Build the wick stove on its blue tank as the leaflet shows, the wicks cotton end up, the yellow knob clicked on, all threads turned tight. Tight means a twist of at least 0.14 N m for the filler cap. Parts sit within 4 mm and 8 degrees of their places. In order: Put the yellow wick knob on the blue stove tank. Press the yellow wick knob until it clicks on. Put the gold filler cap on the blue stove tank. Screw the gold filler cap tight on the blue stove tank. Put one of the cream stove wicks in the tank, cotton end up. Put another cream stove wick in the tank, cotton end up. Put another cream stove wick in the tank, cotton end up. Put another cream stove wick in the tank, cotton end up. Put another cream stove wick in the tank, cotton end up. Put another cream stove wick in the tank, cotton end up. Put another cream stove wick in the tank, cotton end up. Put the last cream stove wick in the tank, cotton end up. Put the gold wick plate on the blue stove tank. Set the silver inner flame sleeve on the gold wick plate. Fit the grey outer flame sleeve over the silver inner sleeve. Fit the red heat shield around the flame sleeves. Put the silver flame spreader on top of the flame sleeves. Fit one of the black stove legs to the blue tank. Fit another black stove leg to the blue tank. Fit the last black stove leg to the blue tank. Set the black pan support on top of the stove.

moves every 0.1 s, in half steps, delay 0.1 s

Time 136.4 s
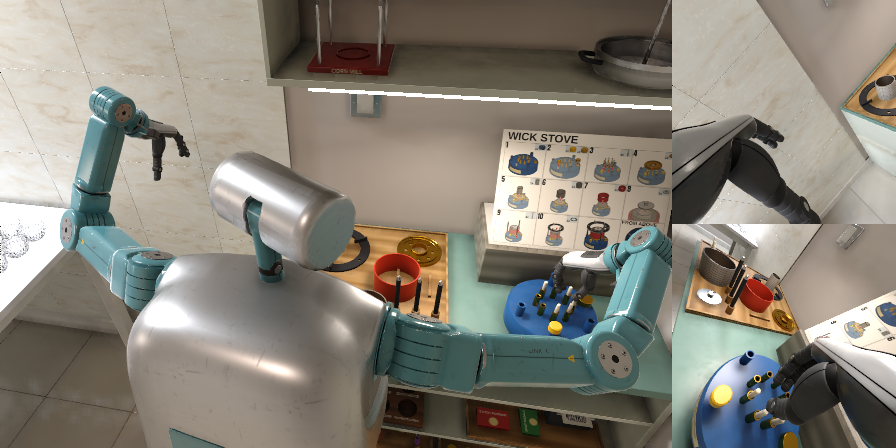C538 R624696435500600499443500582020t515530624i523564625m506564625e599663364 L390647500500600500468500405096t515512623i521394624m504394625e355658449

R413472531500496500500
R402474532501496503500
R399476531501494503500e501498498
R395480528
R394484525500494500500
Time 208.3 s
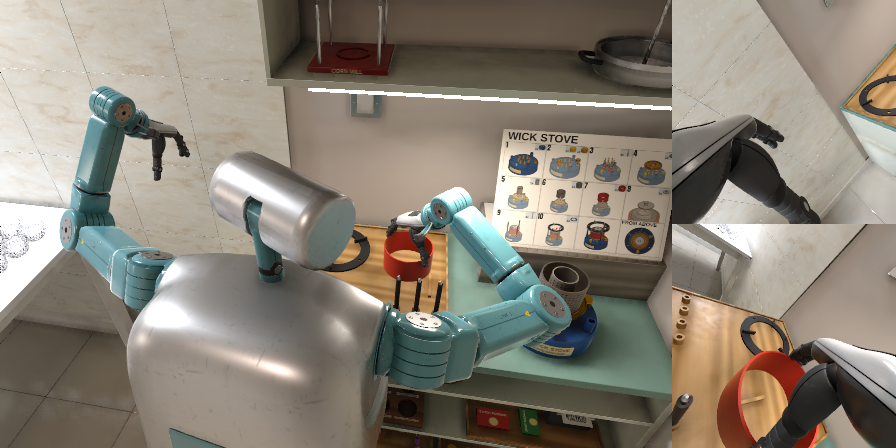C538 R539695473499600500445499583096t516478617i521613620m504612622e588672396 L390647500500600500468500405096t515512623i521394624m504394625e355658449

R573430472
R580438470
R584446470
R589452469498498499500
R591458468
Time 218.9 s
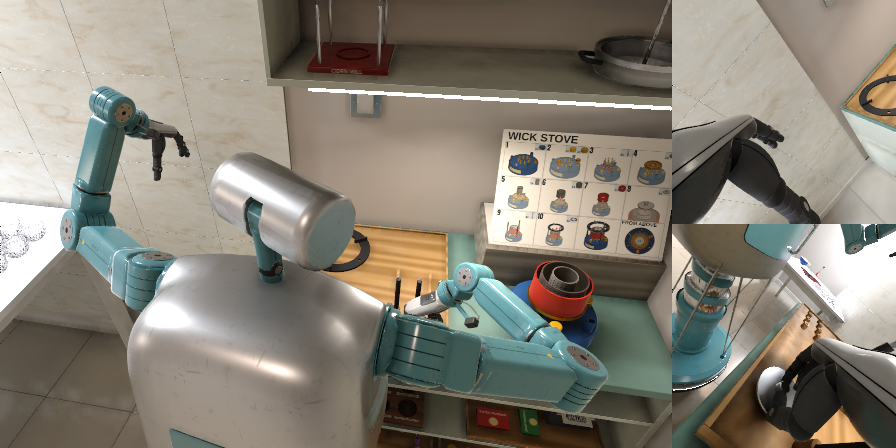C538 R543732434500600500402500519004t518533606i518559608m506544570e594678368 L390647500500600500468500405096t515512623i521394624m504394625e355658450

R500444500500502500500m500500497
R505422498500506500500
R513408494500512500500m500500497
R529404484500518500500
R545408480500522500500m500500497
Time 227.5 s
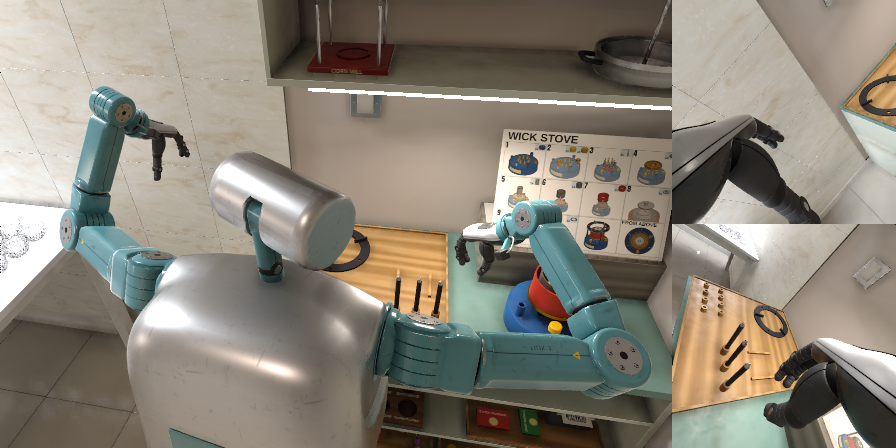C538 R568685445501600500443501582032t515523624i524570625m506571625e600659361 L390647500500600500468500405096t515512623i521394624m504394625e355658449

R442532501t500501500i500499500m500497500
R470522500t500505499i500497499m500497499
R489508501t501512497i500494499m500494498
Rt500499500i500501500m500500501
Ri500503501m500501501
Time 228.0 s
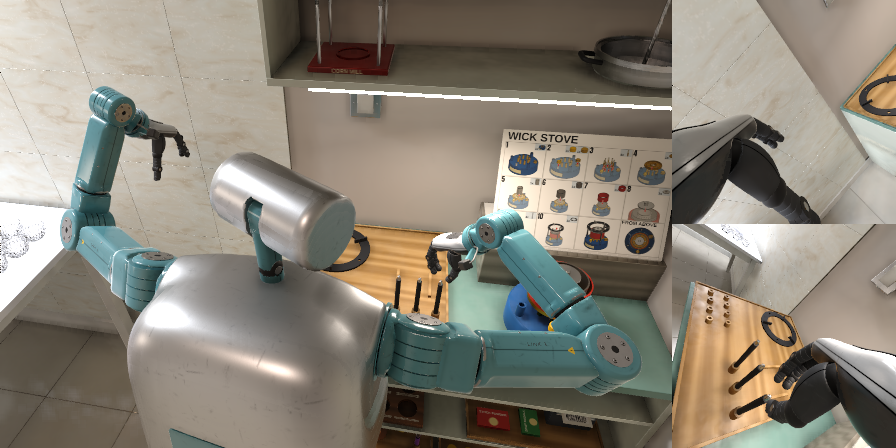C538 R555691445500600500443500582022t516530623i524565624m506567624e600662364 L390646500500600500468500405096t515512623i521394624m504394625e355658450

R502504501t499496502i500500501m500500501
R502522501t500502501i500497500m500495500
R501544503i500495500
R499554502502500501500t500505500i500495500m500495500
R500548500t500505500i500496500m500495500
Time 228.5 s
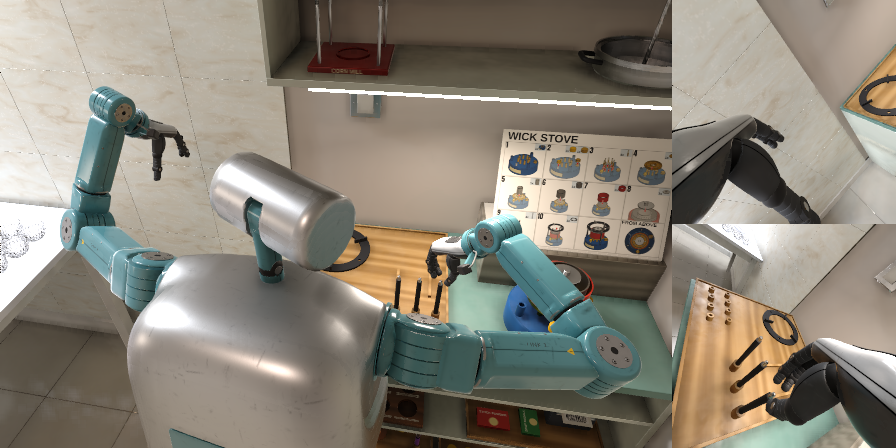C538 R555696445500600499443500582019t515529624i524564625m506564625e599663364 L390647500500600500468500405096t515512623i521394624m504394625e355658450

R501530498i500495500m500495500
Rt500504500i500495500m500495500
Rt500504500i500495500m500495500
Rt499505500i500495500m500495500
Rt499500500i500498500m500497500
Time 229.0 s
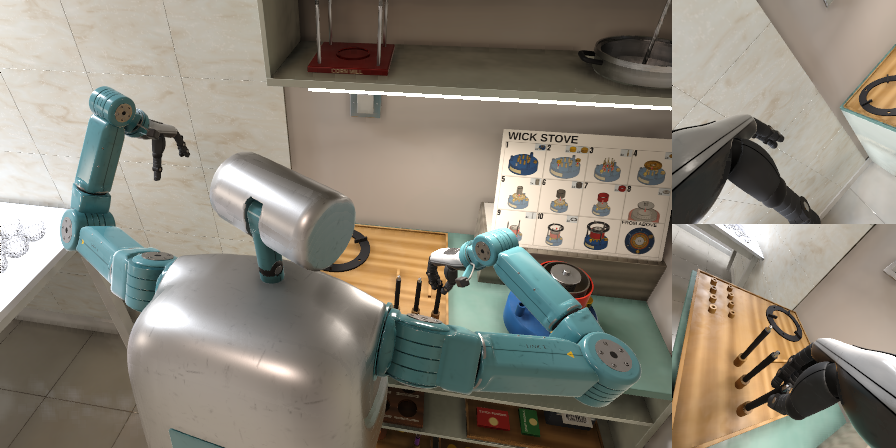C538 R555702445500600500443500582007t516535625i524557626m506557626e599664362 L390647500500600500468500405096t515512623i521394624m504394625e355658450

Rt500504498i499498499m500498499
Rt501509497i499497499m500497498
Rt501507498i499498499m500499498
hold
Rm500498499
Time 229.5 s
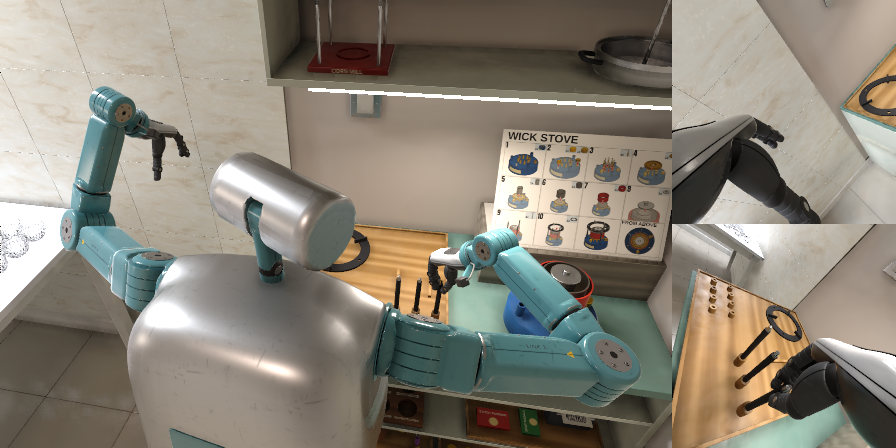C538 R555702445500600500443500582005t515536624i524556626m507556625e599664362 L390647500500600500468500405096t515512623i521394624m504394625e355658450

hold
R500494500
R500472500m499497499
R499444502
R504420506500506500500
R513408513500514500500t501507498i500496498m500497498
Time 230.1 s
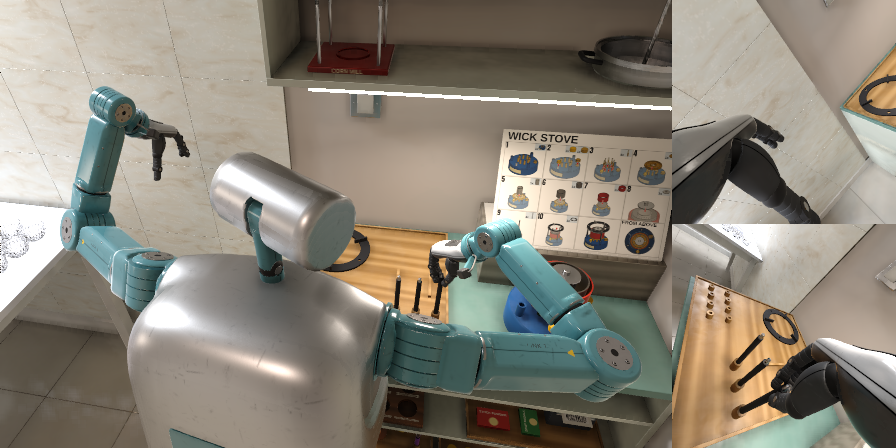C538 R555694446500600500443499582005t515536624i524556626m506555625e599663363 L390647500500600500468500405096t515512623i521394624m504394625e355658450

R534418531498524499500
R557436549498532499500t501508498i499495499m500496499
R575454558500536500500i499496499
R585466555500538500500t500507498
R593472549500538500500
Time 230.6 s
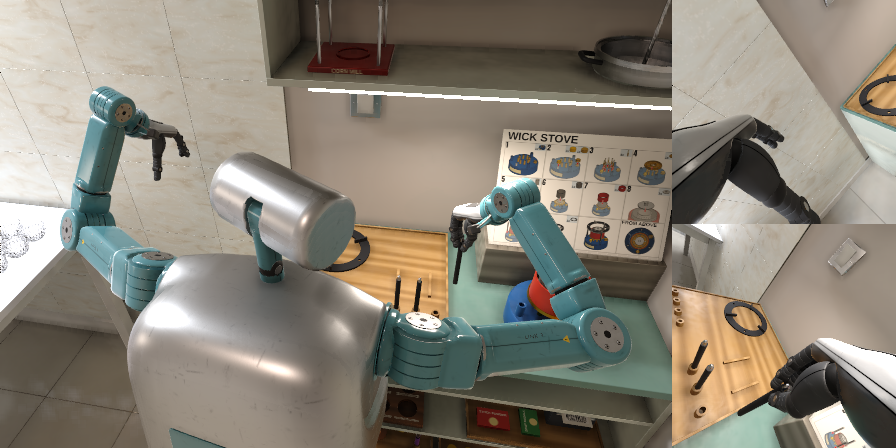C538 R568676456499600500467500594003t516537624i524556626m506555626e599660373 L390647500500600500468500405096t515512623i521394624m504394625e355658450

R596476546501536498500
R601482539501536498500
R605486532501536498500
R609492522501536498500e499484510
R609496514501536498500
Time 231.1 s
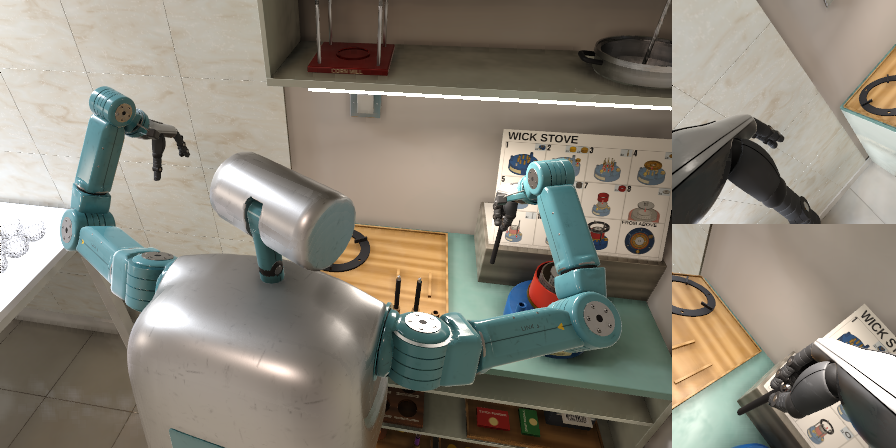C538 R595671467499600499499501600003t516537624i524555625m506555626e598657380 L390647500500600500468500405096t515512623i521394624m504394625e355658450

R611502504501536496500
R611508498501536496500
R611514490501536498500
R605518483501534498500
R587522479501528498500
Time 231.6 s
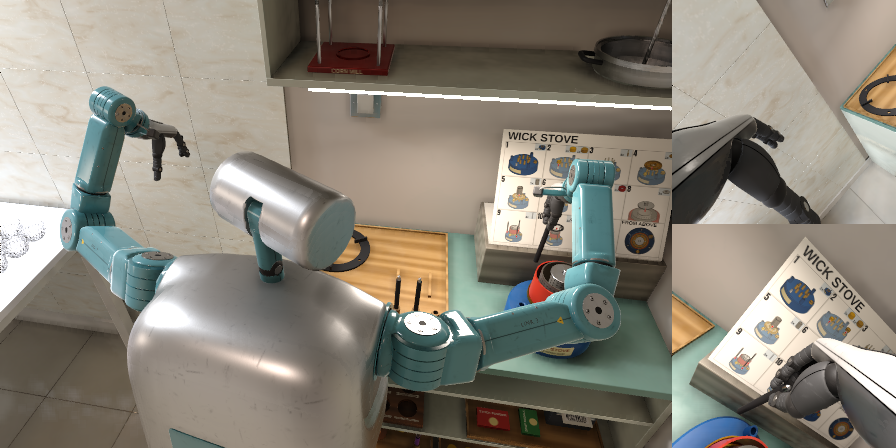C538 R624673467499600500532501595003t516537624i524555625m506555626e597655382 L390647500500600500468500405096t515512623i521394624m504394625e355658450

R566520480501522496500
R538514488501514496500
hold
hold
hold
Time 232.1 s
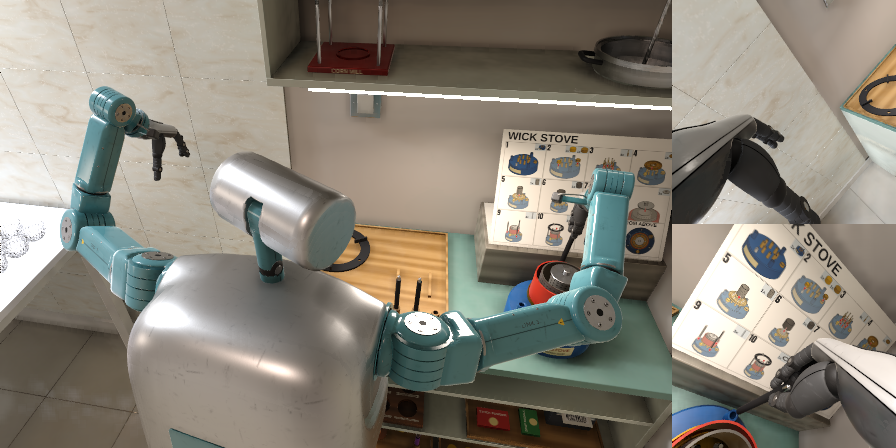C538 R635676464500600501544499590003t516537624i524555625m506555626e598655381 L390647500500600500468500405096t515512623i521394624m504394625e355658450

R500502500
R499506497
R497510497
R497510497
R497510497
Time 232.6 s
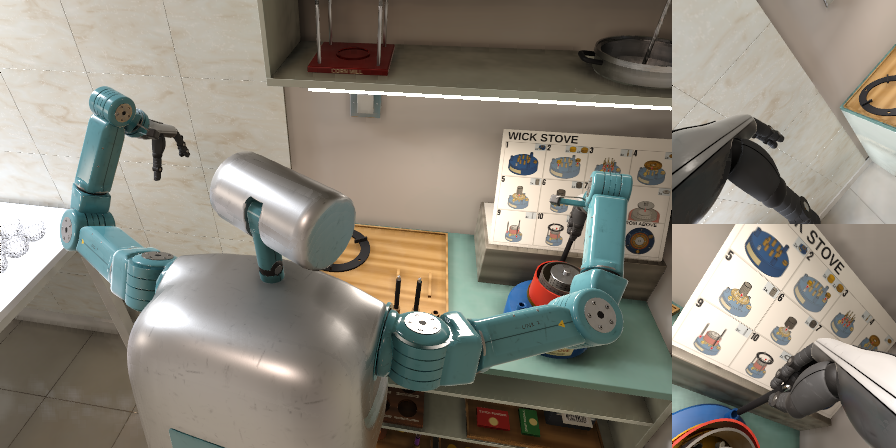C538 R635678464500600501544499590003t516537624i524555625m506555626e598656380 L390647500500600500468500405096t515512623i521394624m504394625e355658450

R497510497
R499510497
R498512499
R500512500
R500510500
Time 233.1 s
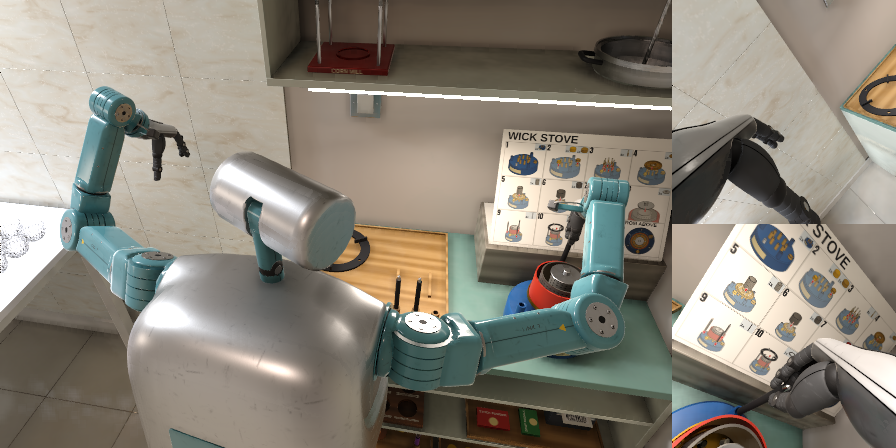C538 R634681463500600501544499590003t516537624i524555625m506555626e598657379 L390647500500600500468500405096t515512623i521394624m504394625e355658450

R498510499
R496510499
R496510499501500498500
R496508499501500496500
R496508499501500496500
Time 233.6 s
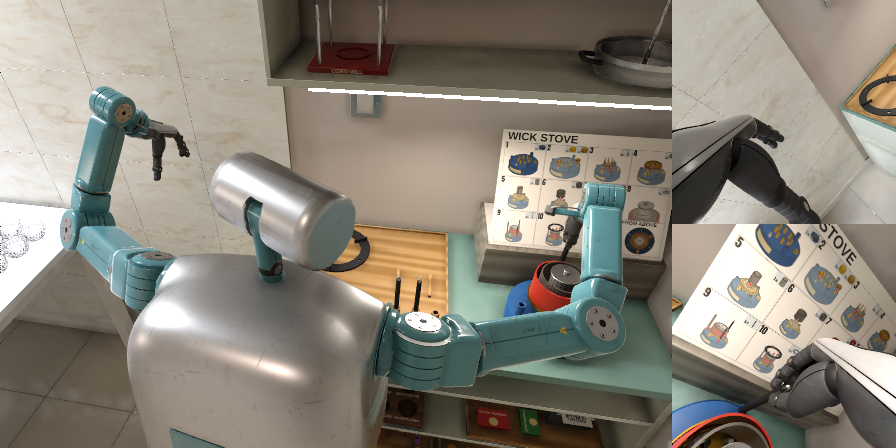C538 R634683463501600501544499590003t516537624i524555625m506555626e598658377 L390647500500600500468500405096t515512623i521394624m504394625e355658450

R496508499501500496500
R494508498501500496500
R494508498501500496500
R496508499
R498510499501500498500
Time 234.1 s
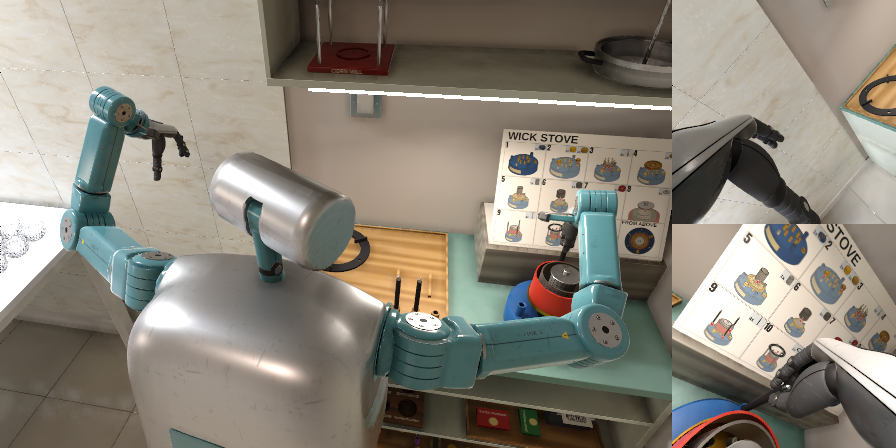C538 R633686463505600502544496590003t516537624i524555625m506555626e599659374 L390647500500600500468500405096t515512623i521394624m504394625e355658450

R498510499
R500510500
R500510500
R500512500
R500508500
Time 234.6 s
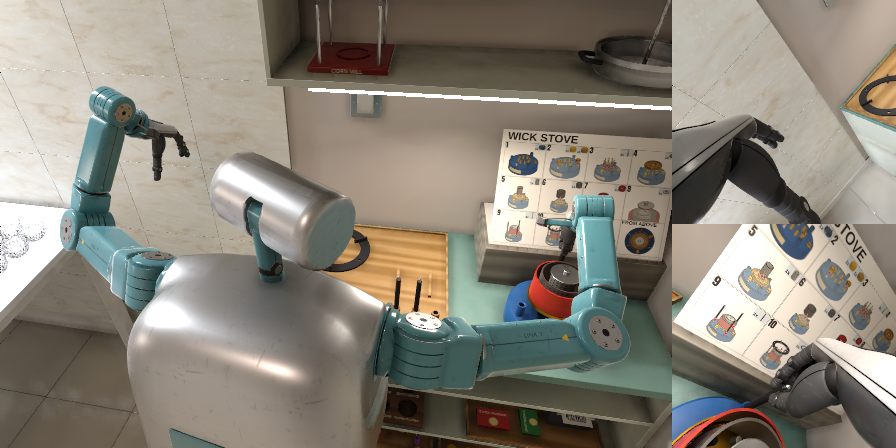C538 R633689462505600502544495590003t516537624i524555625m506555626e599660373 L390647500500600500468500405096t515512623i521394624m504394625e355658450

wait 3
Rt500505498m500497498
R500500500t500502500i500499500m500499500
R500498500t500499500i500501500m500501500
R500494500t500499500i500502500m500502500
R500478500t500498500i500502500m500502500
R500458500t500498500i500502500m500503500e502480507
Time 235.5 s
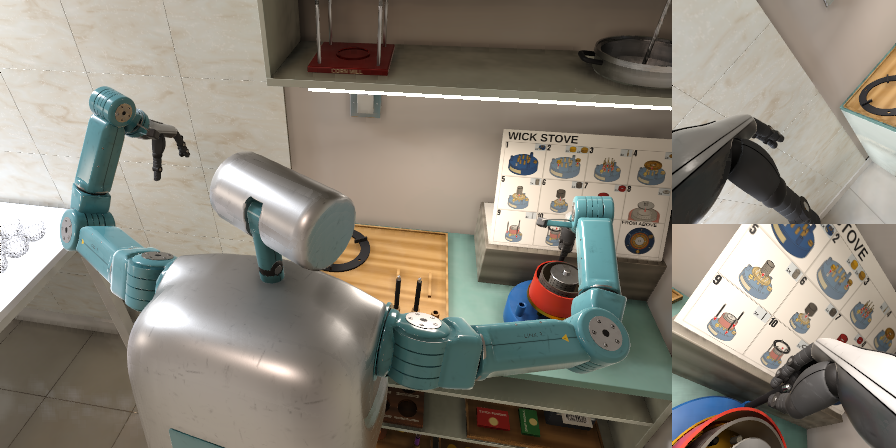C538 R633689462505600502544496590006t515535625i524557626m506556626e599660373 L390647500500600500468500405096t515512623i521394624m504394625e355658450

R496444501500496500500t500495500i500506500m500507500
R490440499498492499500t500490500i500510500m500511500
R472448497498486499500t500492500
R452462492499480502500
R432478487499476502500
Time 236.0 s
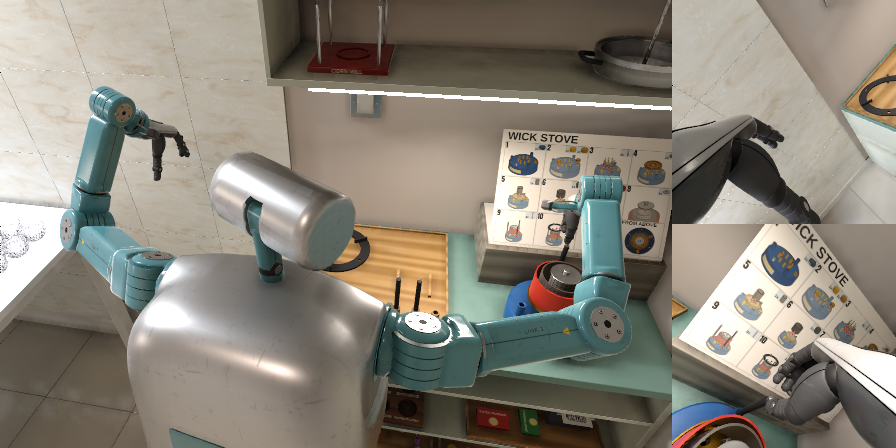C538 R630675462505600502539496592025t515527625i524566626m506566626e599656375 L390647500500600500468500405096t515512623i521394624m504394625e355658450

R416494486499472502500i499501500
R404506484497470501500
R396514481497468503500
R394518483499466504500
R394520483499466504500
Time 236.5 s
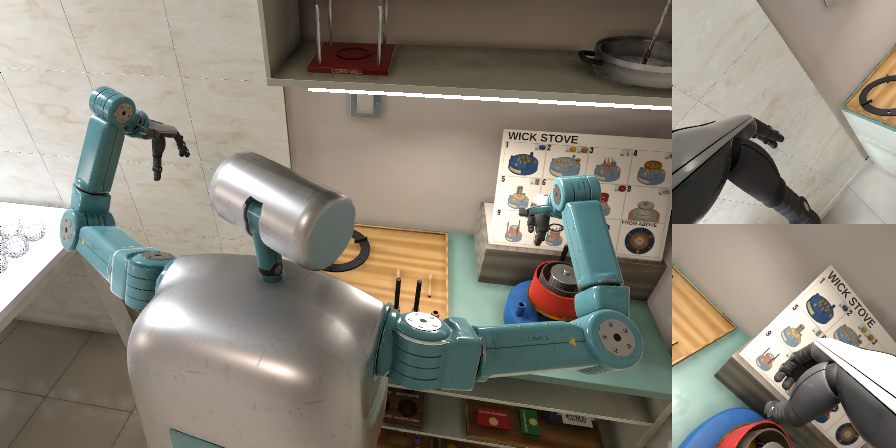C538 R607674458504600502514497599028t515525625i523568626m506568626e600656368 L390647500500600500468500405096t515512623i521394624m504394625e355658450

R391522484499466504500
R392522482499466502500
R394524483497466501500e500504494
R393524484497466503500e499504508
R393524484497464503500
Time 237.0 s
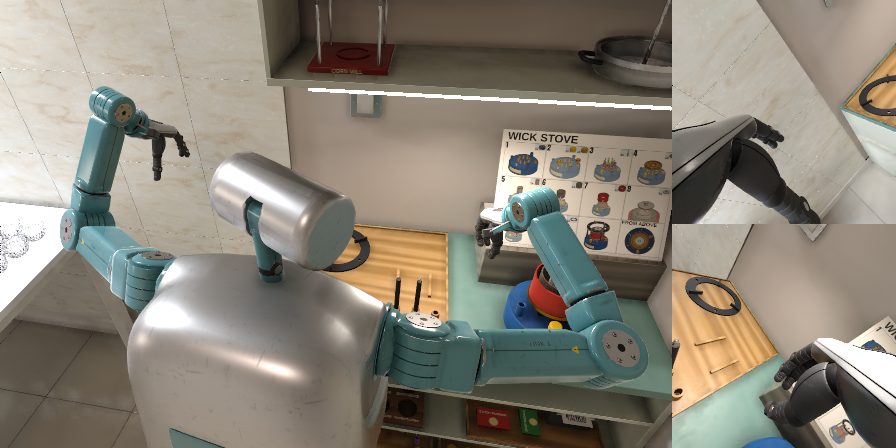C538 R576680453503600502480499598028t515525625i523568626m506568626e600657364 L390646500500600500468500405096t515512623i521394624m504394625e355658449

R393526484499464504500
R394528483499466502500
R398532482497468501500
R420534487497472501500
R444534491497478501500
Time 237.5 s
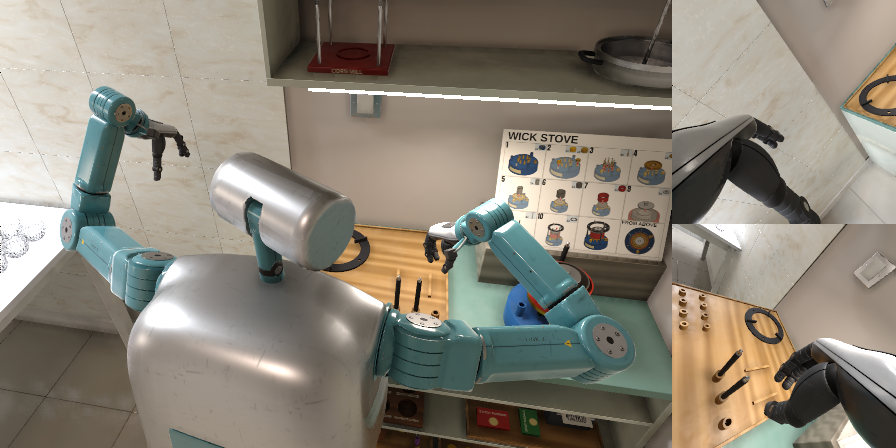C538 R550687448501600501453500588028t515525625i523568626m506568626e599662370 L390646500500600500468500405096t515512623i521394624m504394625e355658450

R470520496497488501500
hold
R500500500
hold
hold
R500500500
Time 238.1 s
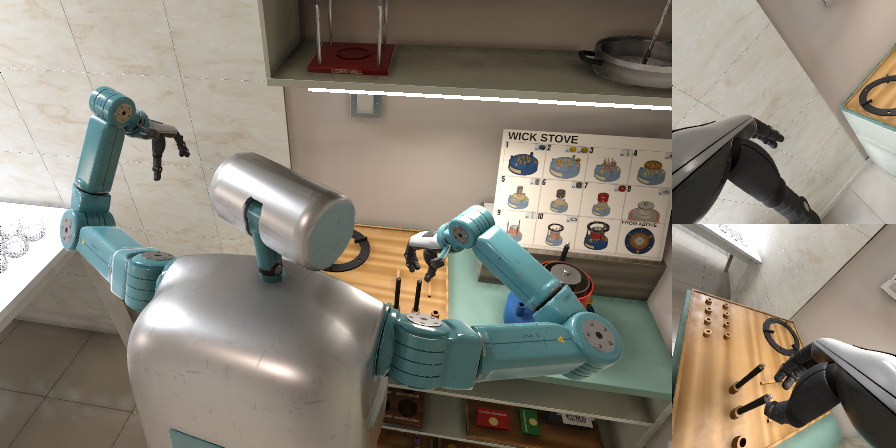C538 R543691447501600499445501583028t515525625i523568626m506568626e598665374 L390647500500600500468500405096t515512623i521394624m504394625e355658450

R500512500t500506500i500494500m500494500
R501534503501500503500
R501548503t500506500i500494500m500494500
R501550503t500505500i500494500m500494500
R499538502t500505500i500494500m500494500
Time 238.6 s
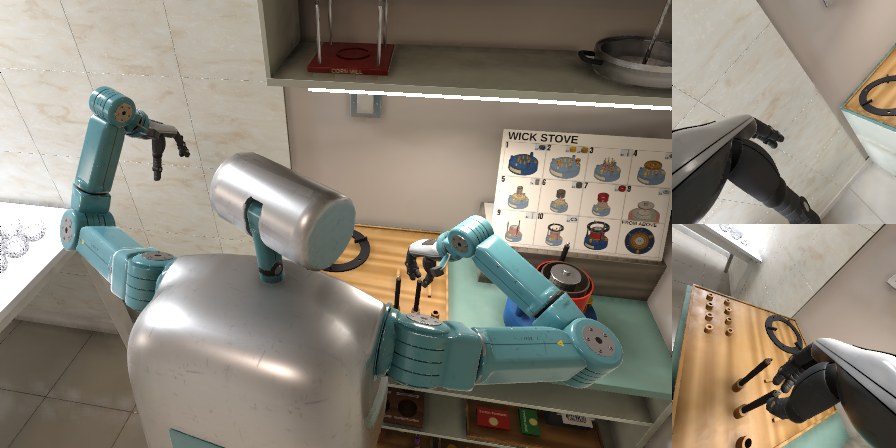C538 R543699447499600500445500583016t515531625i523562626m506562626e598667372 L390647500500600500468500405096t515512623i521394624m504394625e355658450

R498520499t500505500i500494500m500494500
Rt500505499i500493499m500494499
Rt500505499i500493499m500494499
Rt500503499i500498499m500498499
Rt500508498i499498499m500497498
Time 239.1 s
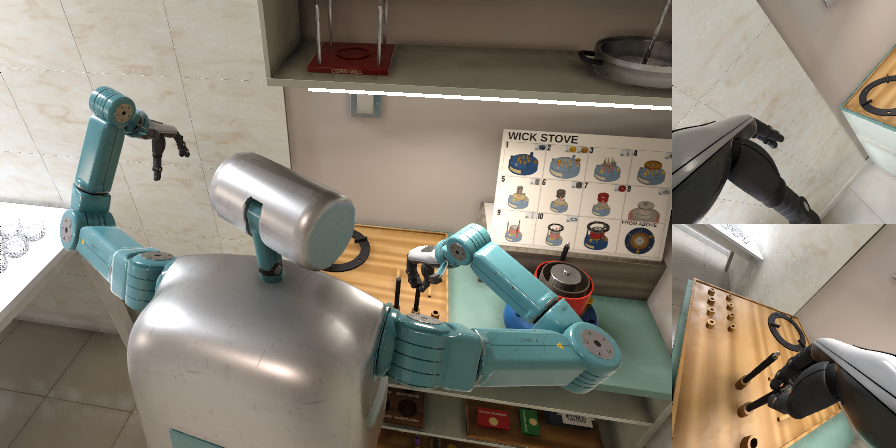C538 R542702448499600500445500583005t515535625i524554626m506555626e598669371 L390647500500600500468500405096t515512623i521394624m504394625e355658450

Rt501510497
Ri499497499m500496498
Ri499496499m500495498
hold
R500484500
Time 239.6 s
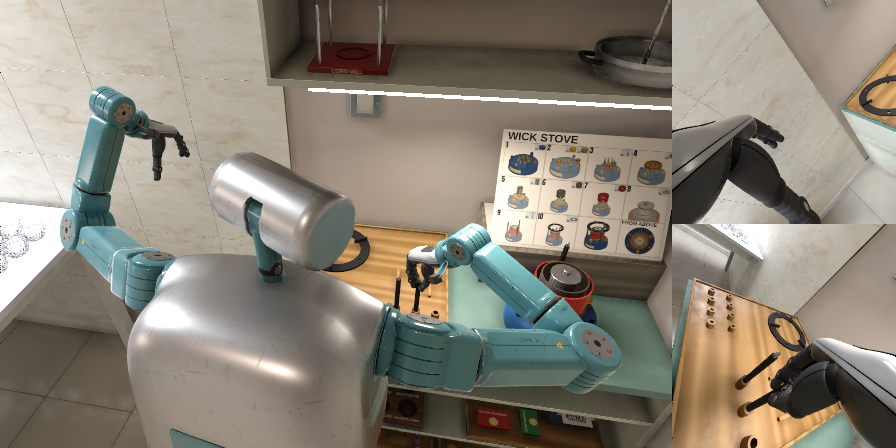C538 R542702448499600500445500583004t516537624i524555626m507555626e598669370 L390647500500600500468500405096t515512623i521394624m504394625e355658450

R502456501
R503428497
R505408491500502500500
R519410470500504500500
R538432443500506500500
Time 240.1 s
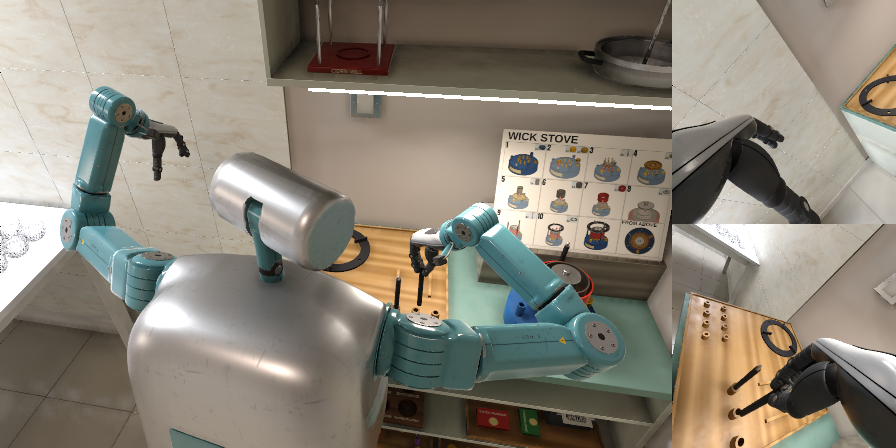C538 R543686446499600501445499584004t516537624i524555626m507555626e598664373 L390647500500600500468500405096t515512623i521394624m504394625e355658450

R558456423500506500500
R571472417500506500500
R578478421498508499500
R583480429498508499500
R589480438498508499500e459430393
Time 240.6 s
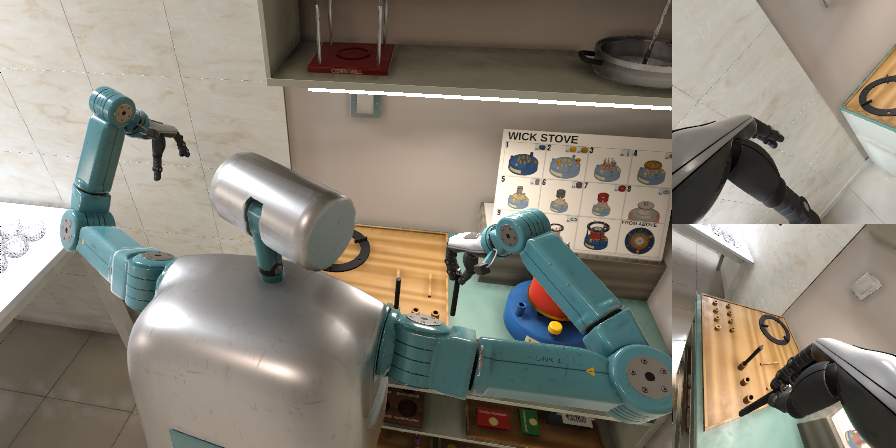C538 R561676426500600501451500587004t516537624i524555626m507555626e599647344 L390646500500600500468500405096t515512623i521394624m504394625e355658450

R595480444500508500500
R601484452500506500500
R604488462498506499500
R608490474498506499500
R611494483498508499500
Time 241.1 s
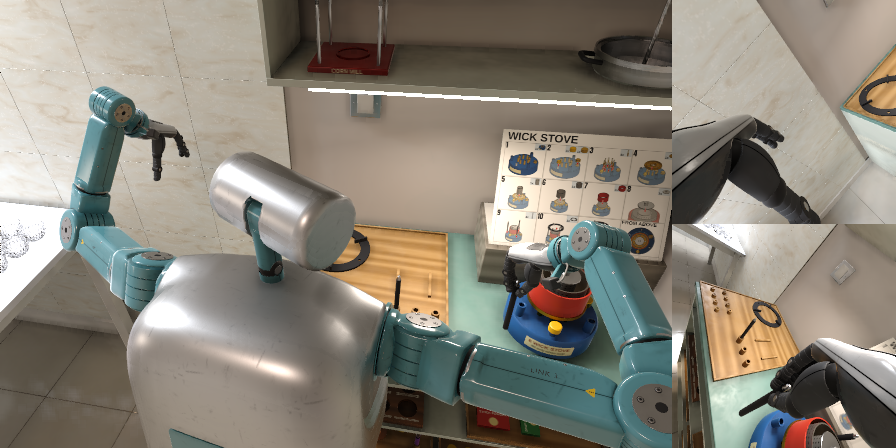C538 R590671413499600501457499590004t516537624i524555626m507555626e589635324 L390647500500600500468500405096t515512623i521394624m504394625e355658449

R611498496498508499500
R611502509498508499500
R612506519499506497500
R610510529499506497500
R605514538499508497500
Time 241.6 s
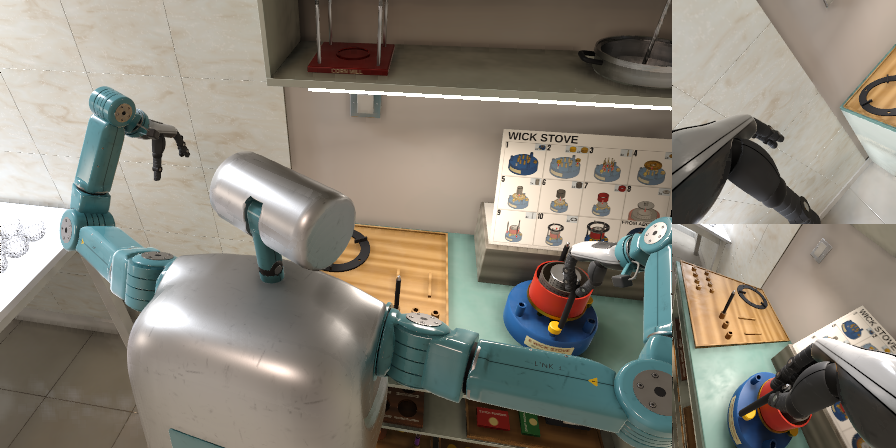C538 R620672416499600501463499593004t516537624i524555626m507555626e596642337 L390647500500600500468500405096t515512623i521394624m504394625e355658449

R603518546499508497500
R589520548498508499500
R569520545498506499500
R543514534
R517506518499502497500
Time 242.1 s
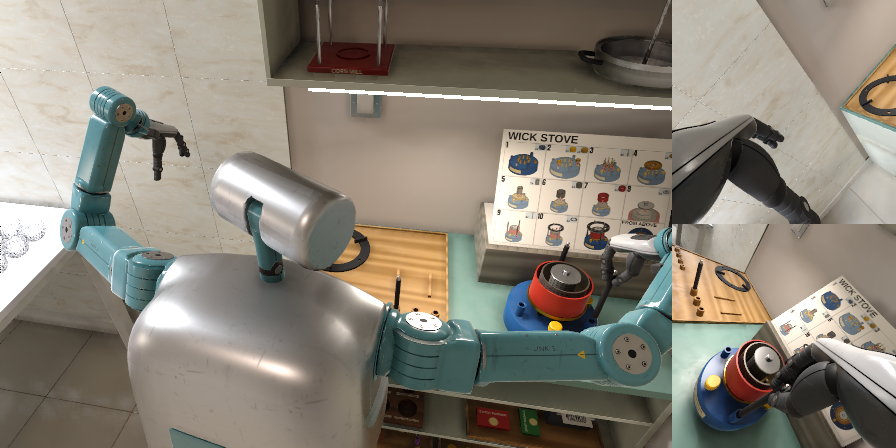C538 R640676426499600501468499595004t516537624i524555626m507555626e601652360 L390647500500600500468500405096t515512623i521394624m504394625e355658450

hold
R499500502
hold
hold
hold
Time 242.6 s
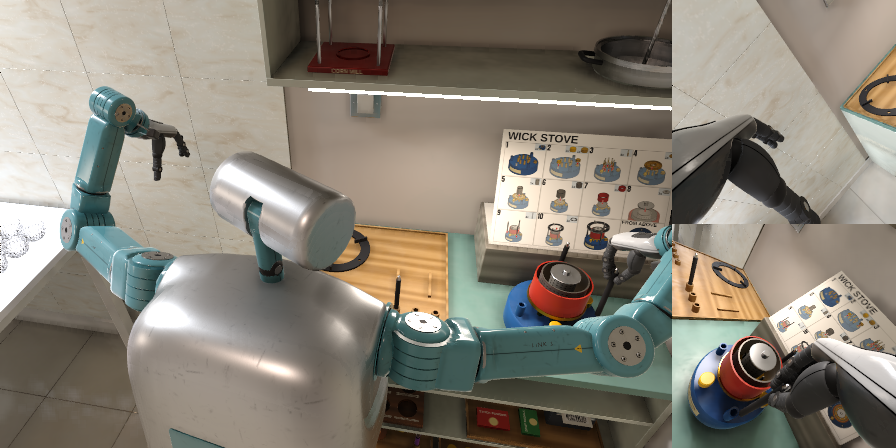C538 R641676427500600500468500595004t516537624i524555626m507555626e601652364 L390647500500600500468500405096t515512623i521394624m504394625e355658449

R498502499
R494506498
R492508497
R492508497
R494508500
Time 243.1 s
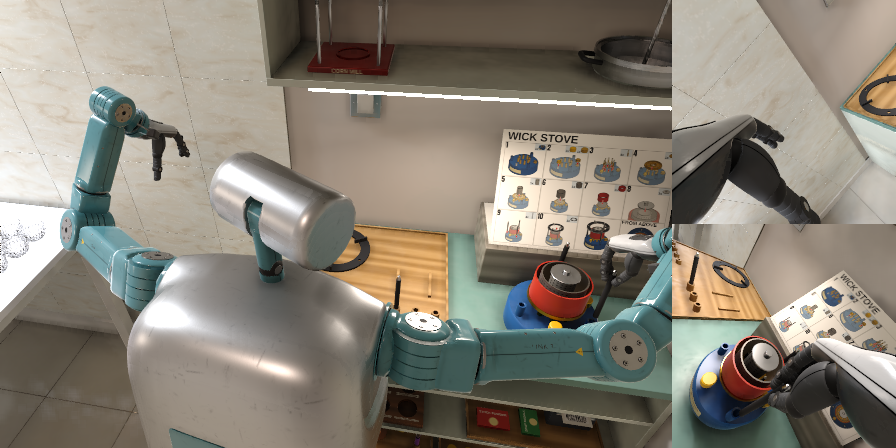C538 R640678426500600500468500595004t516537624i524555626m507555626e601653362 L390647500500600500468500405096t515512623i521394624m504394625e355658449

R494508500
R494508498
R497510497
R500510500
R500510500
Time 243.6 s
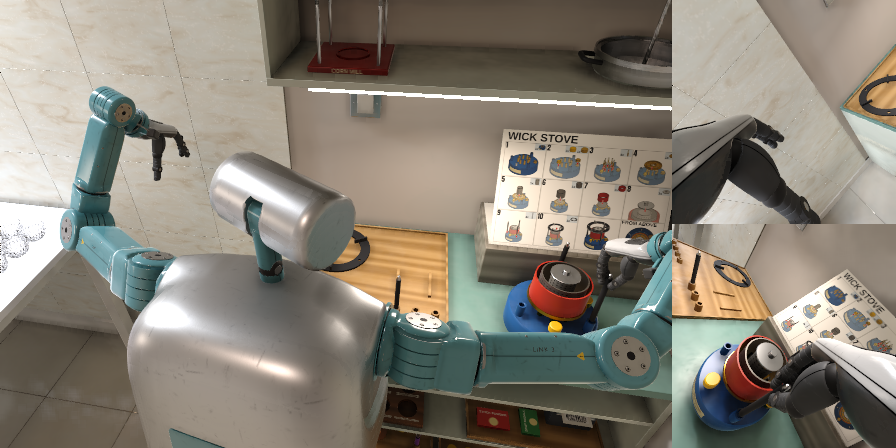C538 R639680426500600500468500595004t516537624i524555626m507555626e601654359 L390647500500600500468500405096t515512623i521394624m504394625e355658450

R500510500
R501510498
R501510498502500501500
R501510496504500501500
R503510497504500501500
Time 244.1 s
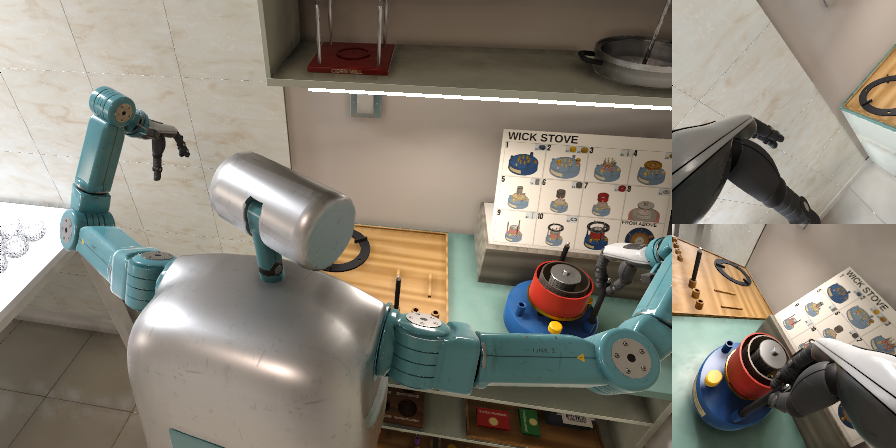C538 R639683426499600501468499595004t516537624i524555626m507555626e600654358 L390647500500600500468500405096t515512623i521394624m504394625e355658449

R503510497503500503500
R501510496
R501510496502500501500
R501510496502500501500
R501510498e500494494
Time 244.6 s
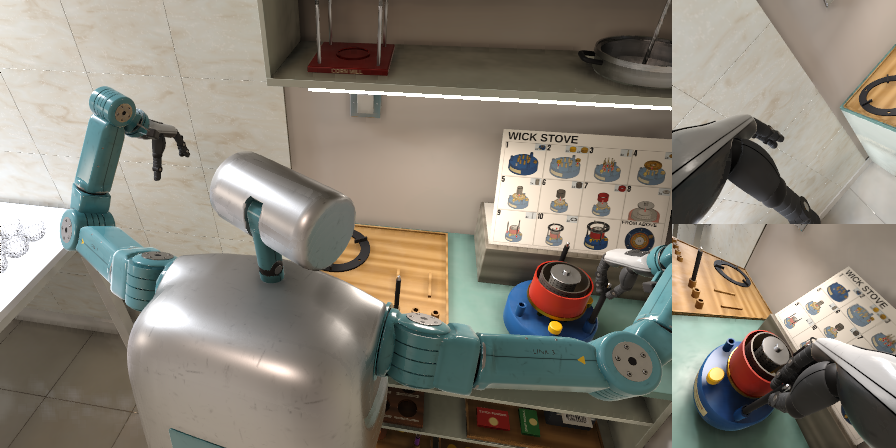C538 R640686425498600503468496595004t516537624i524555626m507555626e600655357 L390647500500600500468500405096t515512623i521394624m504394625e355658450

R500510500
R500510500
R500510500
R500508500
R500506500
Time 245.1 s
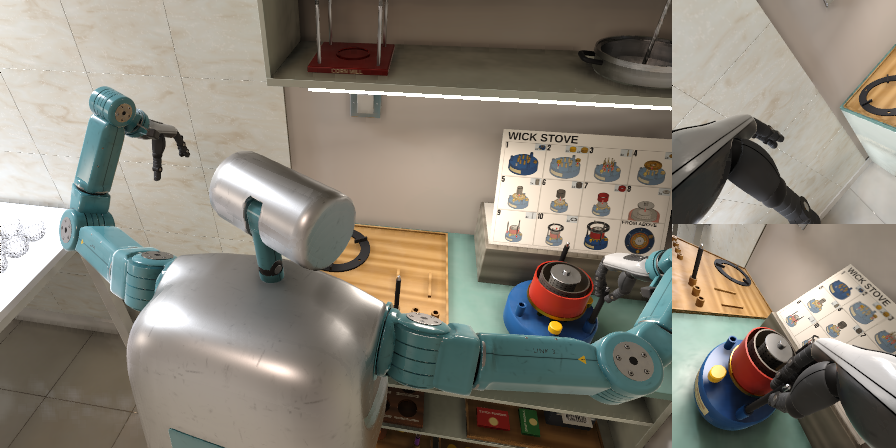C538 R640689425497600504468496595004t516537624i524555626m507555626e600654356 L390647500500600500468500405096t515512623i521394624m504394625e355658449

R500502500
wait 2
R500500500t500504499i500498499m500497499
Rt500499500i500499500m500499500
R500498500i500501500m500501500
R500494500t500499500i500502500m500502500
R500478500t500499500i500503500m500503500
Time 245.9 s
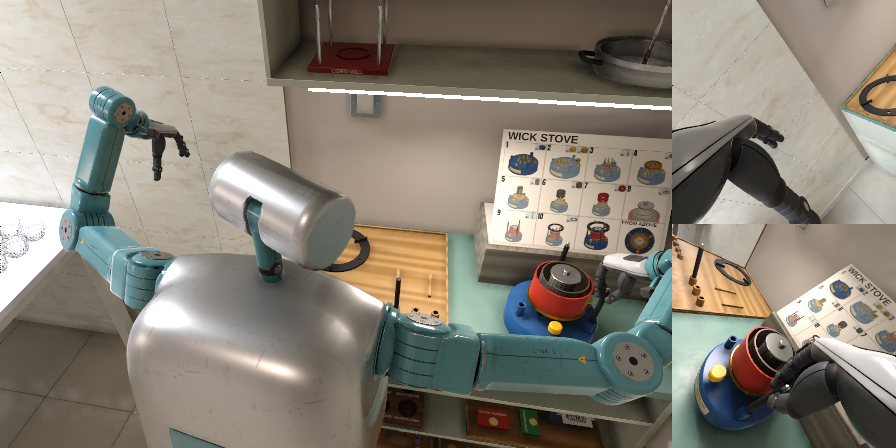C538 R640689425497600504468496595006t516535625i524556626m507556626e600654355 L390647500500600500468500405096t515512623i521394624m504394625e355658449

R500458500t500498500i500503500m500503500
R497442503t500492500i499509500m500509500
R491438508500498500500t500490499i500511499m500510499
R477448518500496500500t500493499
R463462527498494499500t500497500i500504500
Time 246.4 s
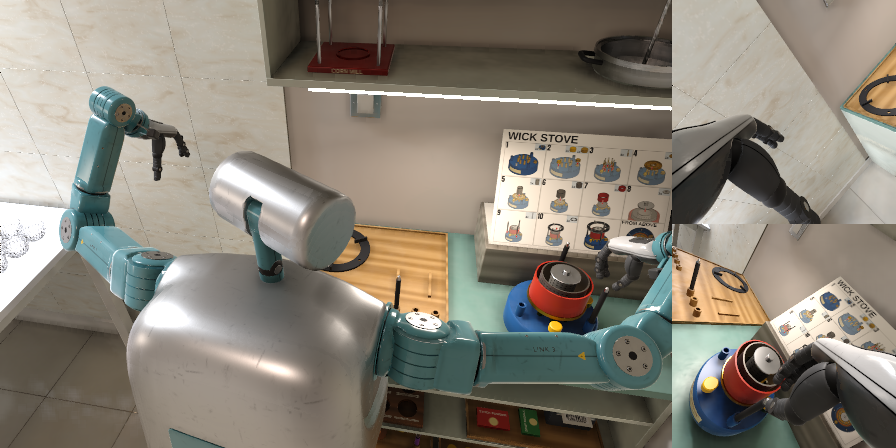C538 R638676426497600504467495594024t516527624i524566625m507566626e601653359 L390646500500600500468500405096t515512623i521394624m504394625e355658449

R449478537498492499500
R437492542500490500500
R421502547500488500500
R409506549500486500500
R400508550500486500500
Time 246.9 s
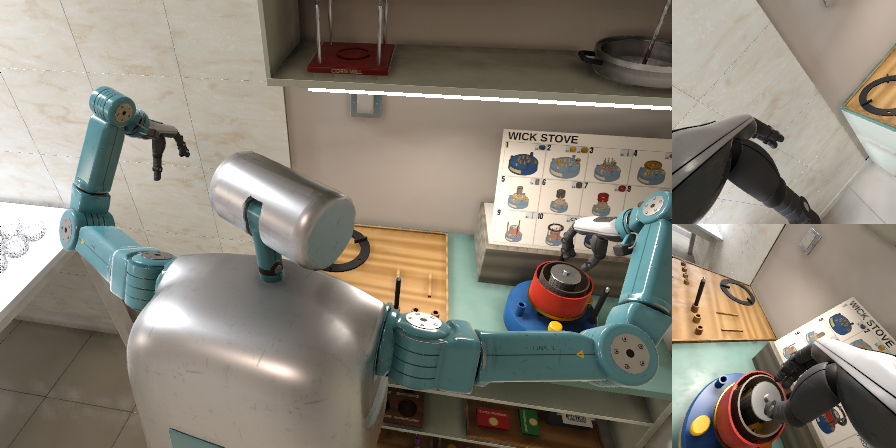C538 R621673437498600503459497591028t515525625i524568626m507568625e601653361 L390647500500600500468500405096t515512623i521394624m504394625e355658449

R397508547500486500500e500504506
R395508540500486500500e500506513
R393506535500486500500e499512516
R392508533499486502500e499512523
R393508529499486502500
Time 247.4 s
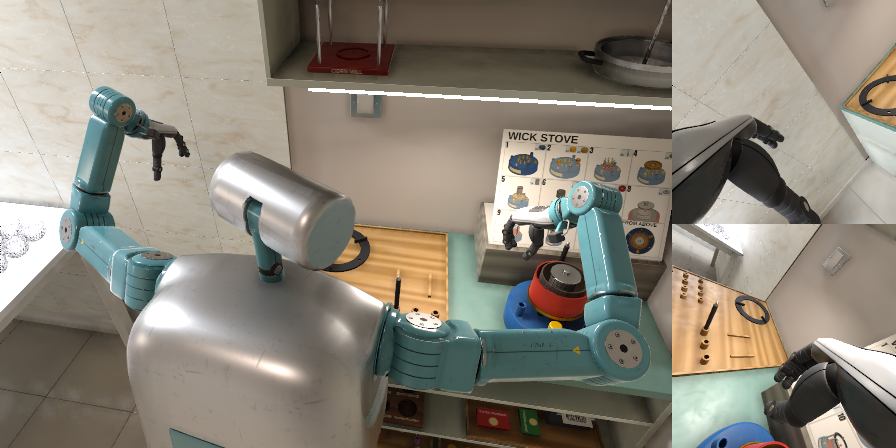C538 R593675448499600502448498585028t515525625i524568626m507568625e600656364 L390647500500600500468500405096t515512623i521394624m504394625e355658449

R390510524500484500500
R390514517500484500500
R390518513500486500500
R389520508501486503500
R391524505499486502500
